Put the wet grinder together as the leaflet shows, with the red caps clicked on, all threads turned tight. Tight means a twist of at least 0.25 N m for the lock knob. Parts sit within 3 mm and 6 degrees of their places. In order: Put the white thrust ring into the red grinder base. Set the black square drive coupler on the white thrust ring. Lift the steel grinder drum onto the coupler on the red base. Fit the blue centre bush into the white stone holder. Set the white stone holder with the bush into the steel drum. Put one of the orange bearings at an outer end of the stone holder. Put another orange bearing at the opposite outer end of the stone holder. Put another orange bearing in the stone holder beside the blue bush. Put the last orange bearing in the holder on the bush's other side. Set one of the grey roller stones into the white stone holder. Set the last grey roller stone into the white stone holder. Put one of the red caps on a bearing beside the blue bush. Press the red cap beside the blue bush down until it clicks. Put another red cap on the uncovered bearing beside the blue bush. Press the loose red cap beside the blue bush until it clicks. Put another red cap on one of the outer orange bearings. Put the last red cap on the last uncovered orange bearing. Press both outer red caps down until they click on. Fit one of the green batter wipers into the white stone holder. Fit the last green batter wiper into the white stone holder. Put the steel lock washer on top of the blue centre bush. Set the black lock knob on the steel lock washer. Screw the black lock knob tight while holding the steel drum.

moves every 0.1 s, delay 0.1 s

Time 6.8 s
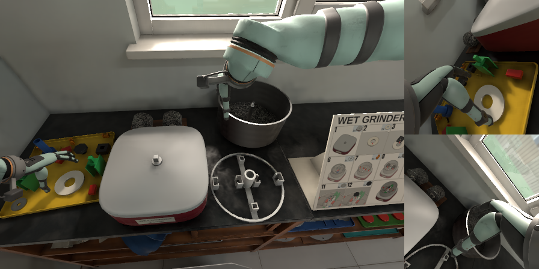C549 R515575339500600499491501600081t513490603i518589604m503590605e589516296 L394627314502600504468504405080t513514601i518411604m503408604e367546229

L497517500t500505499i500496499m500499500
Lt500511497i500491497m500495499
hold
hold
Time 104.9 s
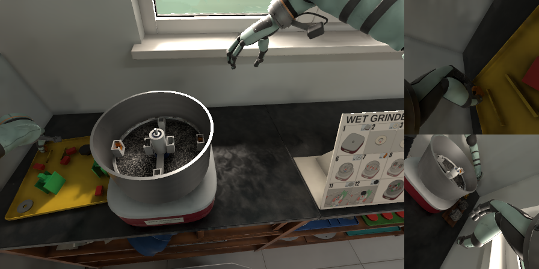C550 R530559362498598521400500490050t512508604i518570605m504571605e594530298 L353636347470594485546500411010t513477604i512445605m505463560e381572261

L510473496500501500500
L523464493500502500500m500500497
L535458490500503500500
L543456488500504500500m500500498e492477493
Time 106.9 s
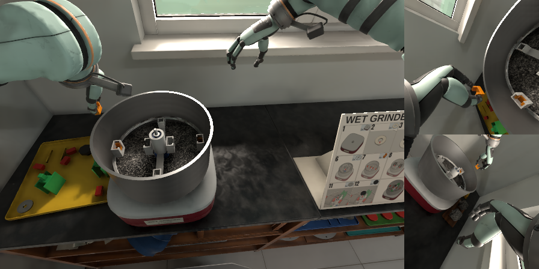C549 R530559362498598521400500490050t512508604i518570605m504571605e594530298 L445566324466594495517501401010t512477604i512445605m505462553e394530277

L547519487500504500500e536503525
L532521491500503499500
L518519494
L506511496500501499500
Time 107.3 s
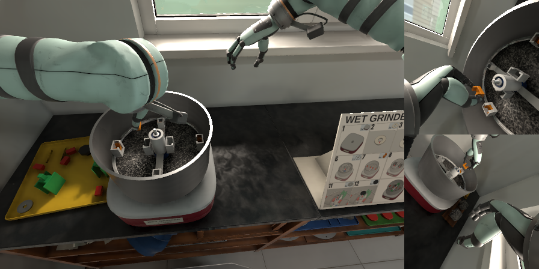C549 R530560362498598521400500490050t512508604i518570605m504571605e593530298 L465574319465594497511501401010t512477604i512445605m505462553e409529287

hold
L499499498
hold
hold
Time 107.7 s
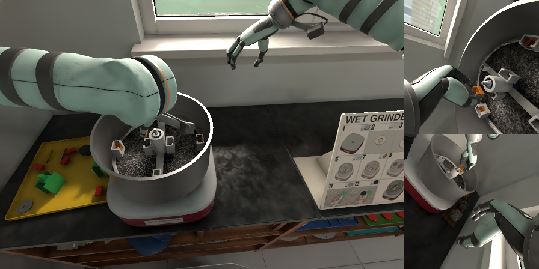C549 R530559362498598521400500490050t512508604i518570605m504571605e594530298 L468577318466594498510501400010t512477604i512445605m505462553e410530289

hold
hold
hold
L500498499
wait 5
L498500499
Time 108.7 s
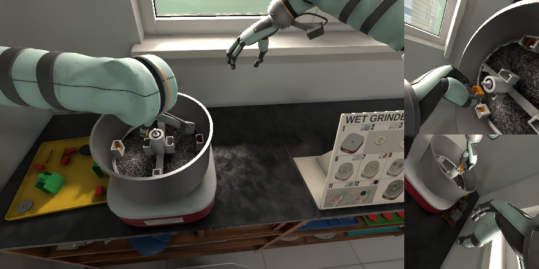C549 R530559362498598521400500490050t512508604i518570605m504571605e594530298 L468577318466594497510501400010t512477604i512445605m505462553e410530289

L496503499499500500500
L497508498
L499513498
L500515499
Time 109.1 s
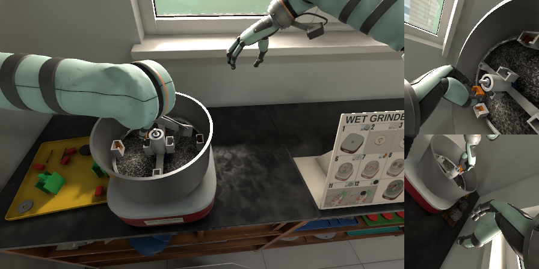C549 R530559362498598521400500490050t512508604i518570605m504571605e594530298 L467580318466594496510500400010t512477604i512445605m505462553e410532289

L500515499
L499512498
L499509498
hold
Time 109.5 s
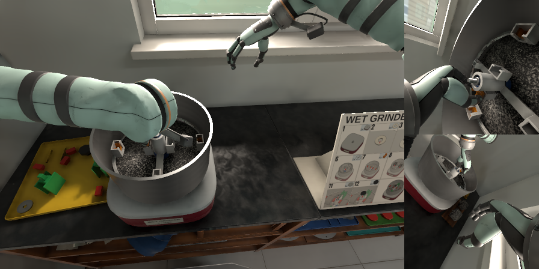C550 R530559362498598521400500490050t512508604i518570605m504571605e594530298 L467586318466594497510500400010t512477604i512445605m505462553e410536290

L500501499
hold
hold
hold
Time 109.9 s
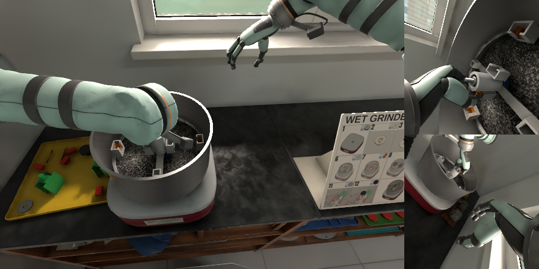C549 R530559362498598521400500490050t512508604i518570605m504571605e594530298 L467588318466594497510500400010t512477604i512445605m505462553e410537290

hold
hold
L498499498
Le497506500
hold
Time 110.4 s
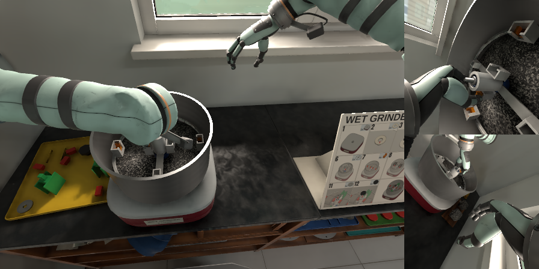C549 R530559362498598521400500490050t512508604i518570605m504571605e594530298 L466588318466594497510500400010t513477604i512445605m505462553e409537290

hold
hold
hold
L500500499t500495499i501505499
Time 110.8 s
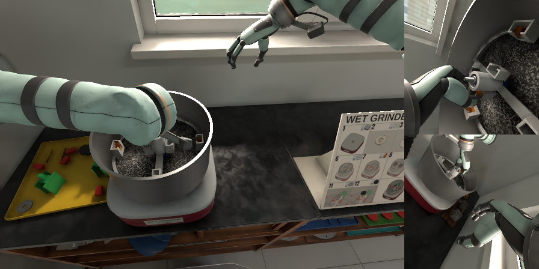C550 R530559362498598521400500490050t512508604i518570605m504571605e594530298 L466587318466594497510500400010t513477604i512445605m505462553e409538290

L500501499t500501500i500501500
L499501499i500499500
Lt500501500i500498500
Lt500502500i500498500
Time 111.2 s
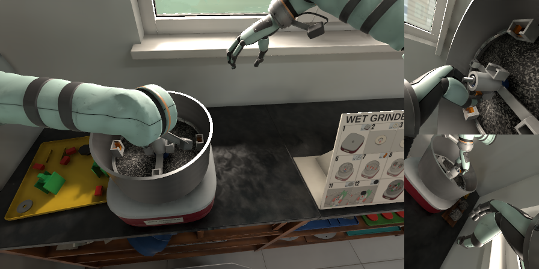C550 R530559362498598521400500490050t512508604i518570605m504571605e594530298 L466588318466594497510500400012t512478605i512444605m505462553e409539290

L500496499t500503500i500497500
L500486499t500504500i500496500
L499475499m500501502
L494468502500504500500m500500505e490491493
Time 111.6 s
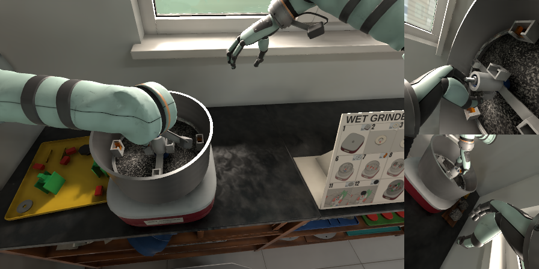C550 R530559362498598521400500490050t512508604i518570605m504571605e594530298 L466586318466594497510500400016t512481605i512441605m505462553e409537290

L487466508500510500500m500500505e481504490
L476470517500518501500m500500505e469523486
L466476524500525502500m500500504
L459483528501530502500m500501503
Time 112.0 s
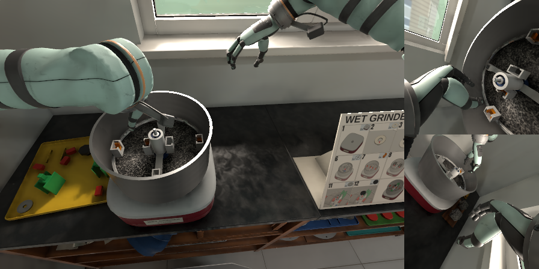C549 R530559362498598521400500490050t512508604i518570605m504571605e593530299 L461573323466594502495500400019t512482605i512439605m505463558e401537285

L456490530501531502500m500500503
L458499529502529502500
L463509526502527502500m500500501e485543479
L467524523502524502500e491544481
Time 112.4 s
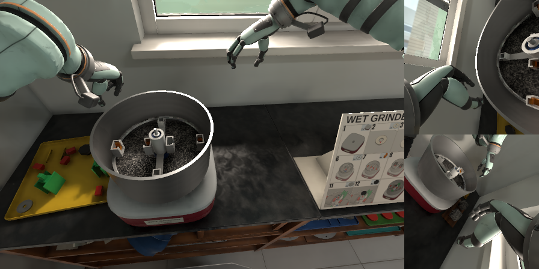C550 R530559362498598521400500490050t512508604i518570605m504571605e594530298 L444568336468593517452499412019t512483605i513438605m505463562e388556274

L470537521502522502500e495543482
L473546519502521501500e499541484
L475549518502519501500e503537486
L475550517502518502500e507533490
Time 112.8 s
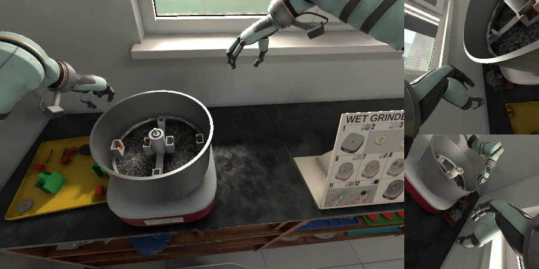C550 R530559362498598521400500490050t512508604i518570605m504571605e594530298 L430583346475592529425500434019t512483605i513438605m505463562e385574266

L476550517502518502500e511528494
L476551517502519501500e514524500
L476551517502519501500e517519506
L477549517501518502500
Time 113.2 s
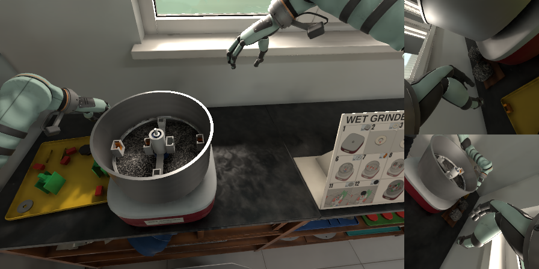C549 R530559362498598521400500490050t512508604i518570605m504571605e594530298 L419606355483592537410501457019t512483605i513438605m505463562e389587263

L479545515501516502500
L486535511501512501500
L493522506501508501500
L497509502
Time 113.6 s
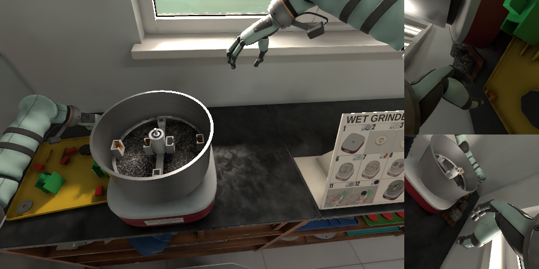C550 R530559362498598521400500490050t512508604i518570605m504571605e594530298 L410627361492591541402501479019t512483605i513438605m505463562e396590269

L500501500501501501500
L501498499
hold
hold
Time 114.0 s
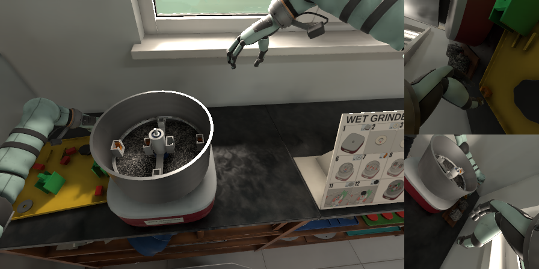C550 R530559362498598521400500490050t512508604i518570605m504571605e594530298 L409630362492591542402500482019t512483605i513438605m505463562e398590270

hold
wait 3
L501497498
hold
L501498499
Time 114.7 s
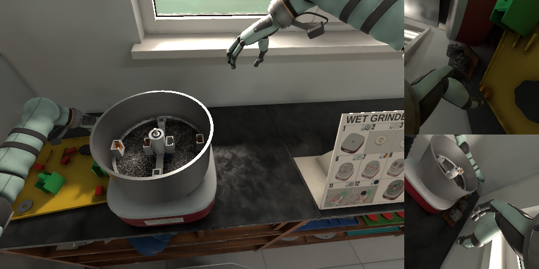C550 R530559362498598521400500490050t512508604i518570605m504571605e594530298 L409630362492591542402500482019t512483605i513438605m505463562e398590270

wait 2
L499500499
L498502500500501500500
L499503500
L500504499
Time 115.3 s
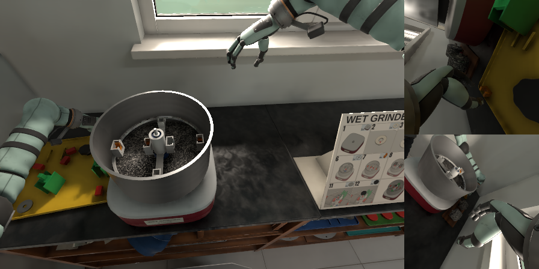C550 R530559362498598521400500490050t512508604i518570605m504571605e594530298 L409630362493591542401500483019t512483605i513438605m505463562e398590271

L500508499
L500511499
L501508498
L501502498
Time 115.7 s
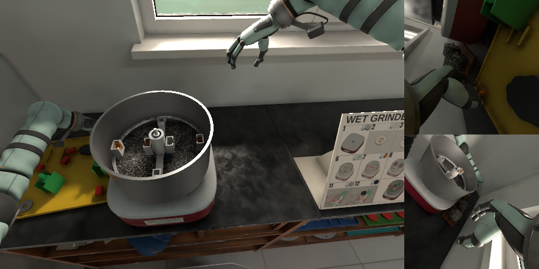C550 R530559362498598521400500490050t512508604i518570605m504571605e594530298 L408635363493591542401500483019t512483605i513438605m505463562e400591271

hold
hold
L500499499t500495500i500505500
L500500499
Lt500495500i500506500
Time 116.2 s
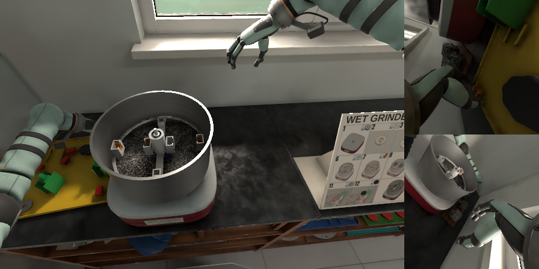C550 R530559362498598521400500490050t512508604i518570605m504571605e594530298 L409636363493591542401500483018t512482605i513439605m505463562e400591271

Lt500495500i500506500
hold
Lt501497499i501504499
Lt501493498i501507498m500500498
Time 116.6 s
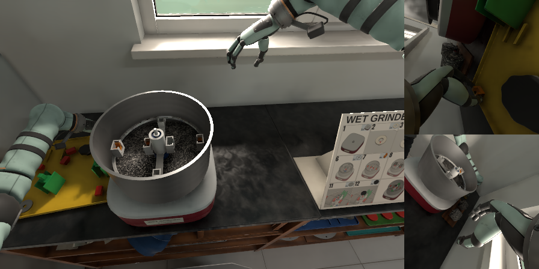C550 R530559362498598521400500490050t512508604i518570605m504571605e594530298 L409636363493591542401500483011t512478605i512444606m505464562e400591271

L501496499t501489497i502511497m500500497
L503486498500499500500
L505474496500497500500t501488497i502512497m500500497
L512460491500493500500m500500497
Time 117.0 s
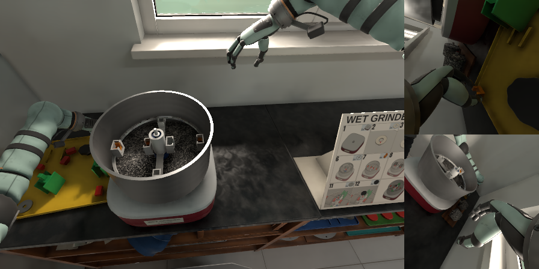C550 R530559362498598521400500490050t512508604i518570605m504571605e594530298 L409632362492591541402500482010t513477604i513445606m505463559e399591271

L520450487500489500500
L525446485500486499500
L527446484500485499500m500500497
L527445484500485499500
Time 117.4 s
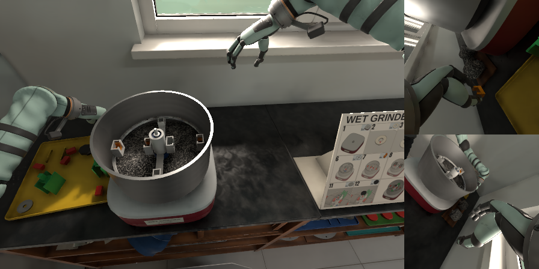C550 R530559362498598521400500490050t512508604i518570605m504571605e594530298 L418611357484591540406499465010t513477604i514445606m505463557e391589265

L527445484500485499500
L527445485500485499500m500499498e496476510
L527446484500485499500e500473515
L528446483500484500500e502468518
